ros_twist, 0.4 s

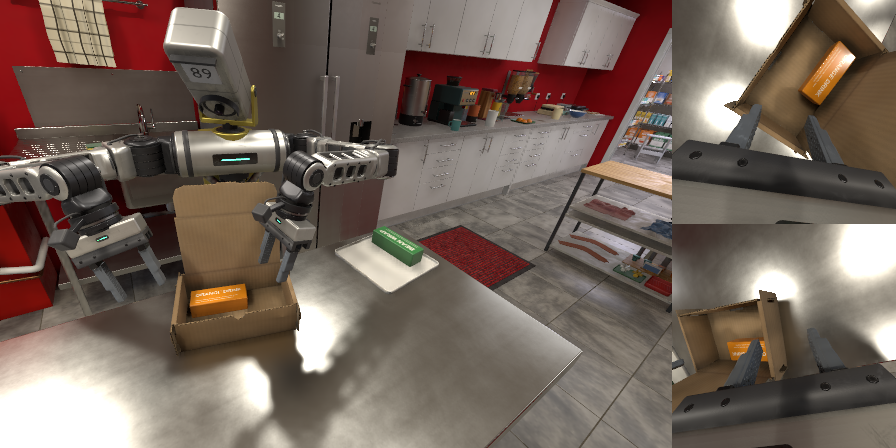R 449 -222 1090, 27 29 -92, 0 -95 -30, 60. L 470 16 1095, 3 -30 -95, -94 -33 7, 57. Base. Camera 979 -98 1495, -78 38 -49, 39 92 8

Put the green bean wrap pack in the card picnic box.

right_twist: {linear: {x: 0.000, y: 0.000, z: 0.000}, angular: {x: 0.00, y: 0.00, z: 0.00}}
right_gripper: {position: 0.060}
left_twist: {linear: {x: -0.016, y: 0.262, z: 0.004}, angular: {x: 0.22, y: -0.30, z: 0.97}}
left_gripper: {position: 0.057}
cmd_vel: {linear: {x: 0.000, y: 0.000}, angular: {z: 0.000}}
